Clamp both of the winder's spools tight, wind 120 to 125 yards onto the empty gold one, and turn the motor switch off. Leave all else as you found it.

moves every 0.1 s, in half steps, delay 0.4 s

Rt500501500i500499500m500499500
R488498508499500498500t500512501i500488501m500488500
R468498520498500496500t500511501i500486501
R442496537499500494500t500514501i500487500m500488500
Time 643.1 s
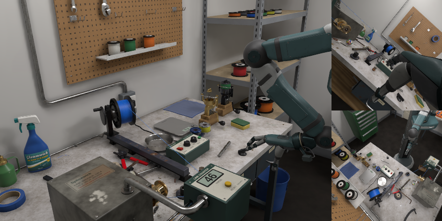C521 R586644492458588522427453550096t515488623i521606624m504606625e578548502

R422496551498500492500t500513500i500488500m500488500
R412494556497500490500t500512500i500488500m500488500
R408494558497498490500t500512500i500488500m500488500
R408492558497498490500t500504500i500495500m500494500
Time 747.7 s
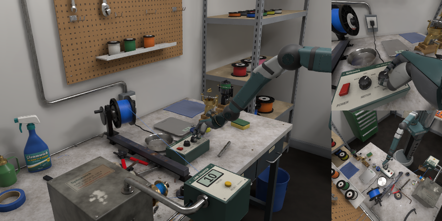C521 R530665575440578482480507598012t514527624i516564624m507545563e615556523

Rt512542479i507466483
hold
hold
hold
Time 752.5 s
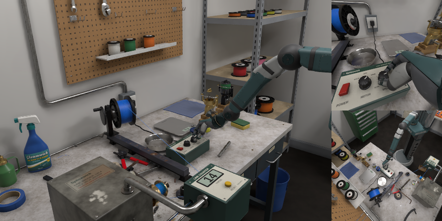C521 R530665575439578482480506598013t516527624i515563624m507545563e615556523

hold
hold
hold
hold
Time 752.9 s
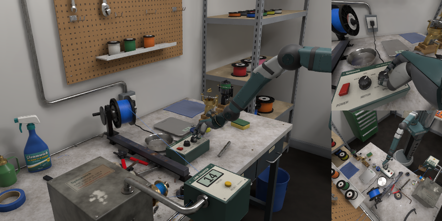C521 R530665575439578482480506598013t516527624i515563624m507545563e615556523

hold
hold
hold
hold
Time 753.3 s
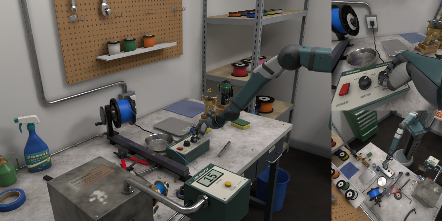C521 R530665575439578482480506598013t516527624i515563624m507545563e615556523

hold
hold
hold
hold
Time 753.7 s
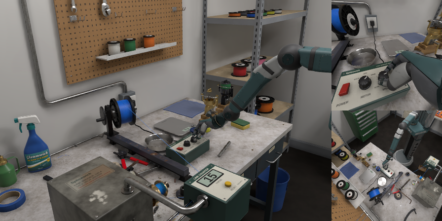C521 R530665575439578482480506598013t516527624i515563624m507545563e615556523

hold
hold
hold
hold
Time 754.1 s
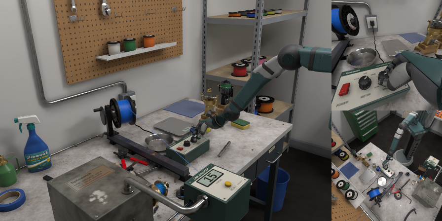C521 R530665575439578482480506598013t516527624i515563624m507545563e615556523

hold
hold
hold
hold
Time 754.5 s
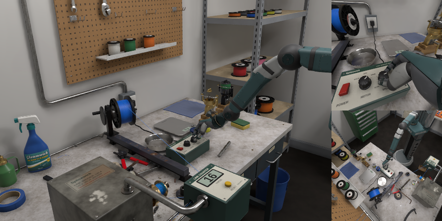C521 R530665575439578482480506598013t516527624i515563624m507545563e615556523

hold
hold
hold
hold
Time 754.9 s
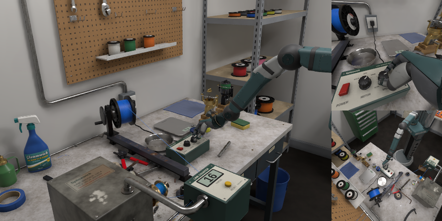C521 R530665575439578482480506598013t516527624i515563624m507545563e615556523

hold
hold
hold
hold
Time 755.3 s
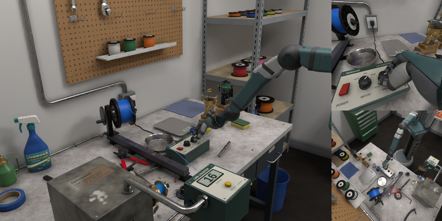C521 R530665575439578482480506598013t516527624i515563624m507545563e615556523

hold
hold
Rt510542479
hold
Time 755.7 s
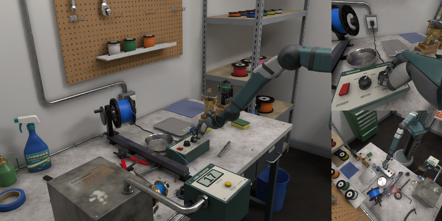C521 R530665575439578482480506598013t516527624i515563624m507545563e615556523

hold
hold
hold
hold
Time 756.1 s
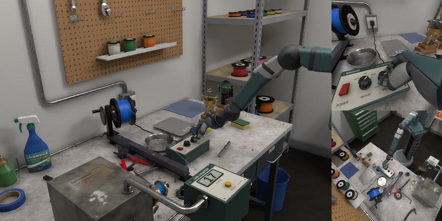C521 R530665575439578482480506598013t516527624i515563624m507545563e615556523

hold
hold
hold
hold
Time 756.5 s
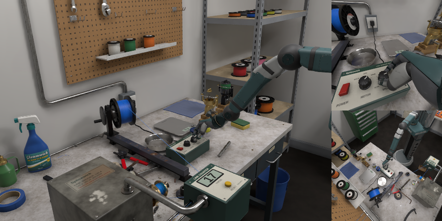C521 R530665575439578482480507598013t516527624i515563624m507545563e615556523

hold
hold
hold
hold
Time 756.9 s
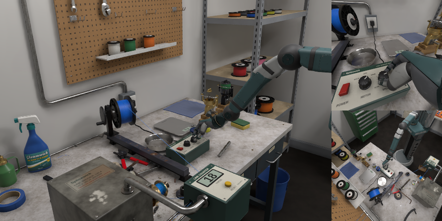C521 R530665575439578482480507598013t516527624i515563624m507545563e615556523

hold
hold
hold
hold
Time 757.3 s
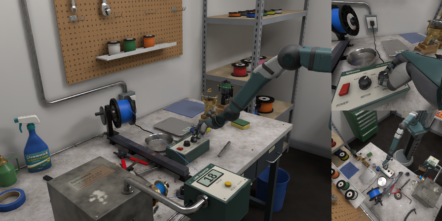C521 R530665575439578482480507598013t516527624i515563624m507545563e615556523

hold
hold
hold
hold
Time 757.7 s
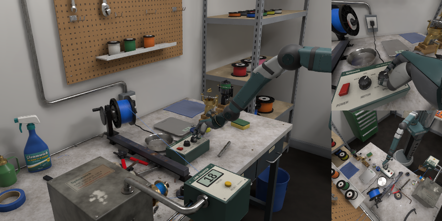C521 R530665575439578482480507598013t516527624i515563624m507545563e615556523

hold
hold
hold
hold
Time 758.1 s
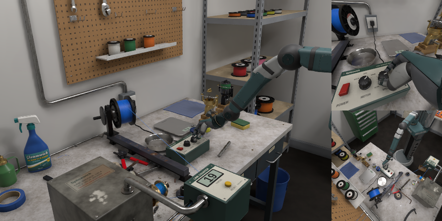C521 R530665575439578482480507598013t516527624i515563624m507545563e615556523

hold
hold
hold
hold
